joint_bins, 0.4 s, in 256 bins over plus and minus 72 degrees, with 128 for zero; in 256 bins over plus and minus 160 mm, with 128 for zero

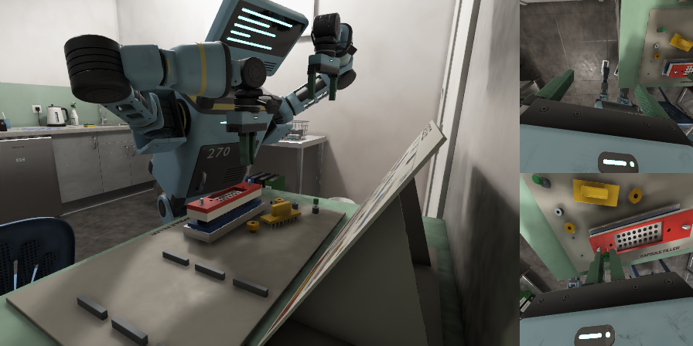R joints 142 44 -92 126 -69 91 -110, 381 -159 152, 1 1 -100, 22 -98 0, 13. L joints 160 41 -87 109 -50 107 -105, 370 176 323, 0 0 -100, 0 -100 0, 110. Torso joints 378. Base. Camera 898 -627 282, -69 69 -23, 70 71 2

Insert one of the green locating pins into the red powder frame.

127 131 128 130 127 128 125 1 128 128 128 128 128 128 128 255 128 128 128 128
